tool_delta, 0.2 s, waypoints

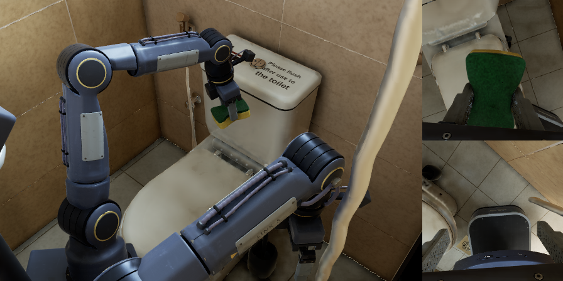R 138 699 412, 0 100 0, 7 0 -100, 110. L 37 809 895, 18 98 8, 41 0 -91, 45. Camera 1662, -1 72 69, 100 2 0

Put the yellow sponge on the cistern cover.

R500500500500500500500 L545489471503506485499
